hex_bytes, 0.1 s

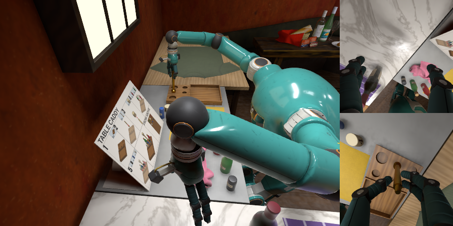R -2 564 1118, 0 100 -1, -37 1 93, 18, tips 0 -18 145, 12 17 146, -12 17 147. L 21 444 262, 0 100 1, -44 -1 90, 126, tips 0 75 145, 12 -74 147, -12 -74 147. Base. Camera 711, -2 61 79, 100 4 0

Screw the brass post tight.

7FA80780280280554CDC1800800800800800800800800800800800800800800800000800800800800800800800800800800800800
